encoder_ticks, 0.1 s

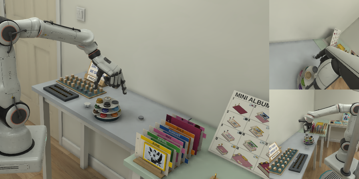R joints -37 -7 115 -55 66 59, 509 220 937, 1 3 -100, 93 -37 0, 99, tips 22 -15 175, 22 148 176, 9 62 106, -14 57 94, -30 55 85. Torso joints 341. Base. Camera 333 -1245 1595, 19 90 -40, 98 -17 8
1621,1965,3360,1419,2795,2722,99,22,-15,175,22,148,176,9,62,106,-14,57,94,-30,55,85,341,0,0,2048

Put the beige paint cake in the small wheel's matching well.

1620,1967,3357,1421,2794,2721,92,22,-8,176,21,140,177,9,62,106,-14,57,94,-30,56,85,341,0,0,2048
